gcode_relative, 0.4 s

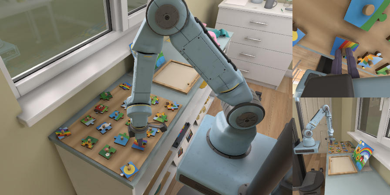R 364 163 837, 0 0 -100, 72 -70 0, 10. Base. Camera 72 604 1504, 40 -67 -63, -86 -51 0

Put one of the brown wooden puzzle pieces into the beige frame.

G91 G1 X-0.1 Y-0.1 Z7.4 A0.0 B0.0 C0.0 S7.0
